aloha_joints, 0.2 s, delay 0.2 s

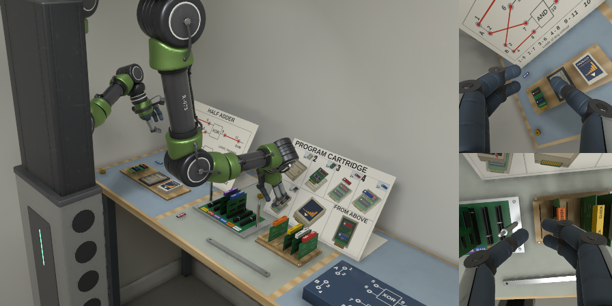R joints 9 2 86 42 -83 73, 529 -208 944, 26 0 -97, -1 -100 -1, 17, tips 0 -17 145, 12 16 147, -12 17 146. L joints 24 -11 120 23 -105 20, 465 328 1073, 65 13 -75, -50 -67 -56, 37, tips 0 28 146, 12 -26 147, -12 -26 147. Torso joints 839. Base. Camera -629 -1091 1754, 67 63 -41, 70 -71 5
[0.425, -0.198, 2.094, 0.396, -1.841, 0.342, 0.29, 0.000, 0.028, 0.146, 0.012, -0.026, 0.147, -0.012, -0.026, 0.147, 0.152, 0.041, 1.499, 0.742, -1.446, 1.269, 0.13, 0.000, -0.017, 0.145, 0.012, 0.016, 0.147, -0.012, 0.017, 0.146, 0.839, 0.000, 0.000, 0.000]

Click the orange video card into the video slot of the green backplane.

[0.428, -0.203, 2.099, 0.397, -1.841, 0.340, 0.29, 0.000, 0.028, 0.145, 0.012, -0.026, 0.146, -0.012, -0.026, 0.146, 0.192, 0.211, 1.263, 0.620, -1.595, 1.371, 0.13, 0.000, -0.017, 0.145, 0.012, 0.016, 0.147, -0.012, 0.017, 0.146, 0.839, 0.000, 0.000, 0.000]
